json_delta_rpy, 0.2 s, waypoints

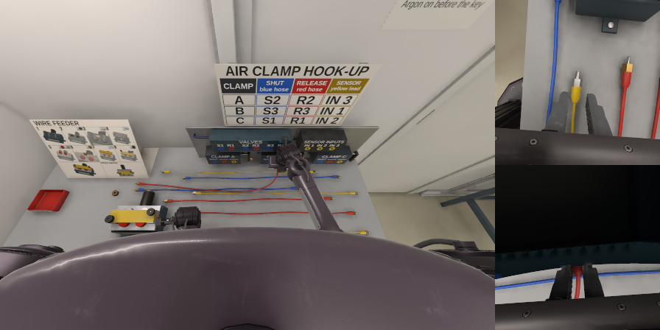R 518 -151 62, 28 0 -96, -1 -100 0, 12. L 231 246 51, 0 29 -96, 100 0 0, 22. Base. Head 0 60. Camera 118 1 778, 50 0 -87, 0 -100 0

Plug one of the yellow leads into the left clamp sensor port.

{"right": {"position": {"x": 7.6, "y": -0.5, "z": 1.5}, "rotation": {"roll": 0.0, "pitch": -0.4, "yaw": -0.1}, "grip": 0.00}, "left": {"position": {"x": 0.3, "y": -0.1, "z": 0.0}}, "base": {"forward": 0.1, "left": 0.0, "turn_left": 0.0}, "head": {"pan": -0.1, "tilt": -0.2}}
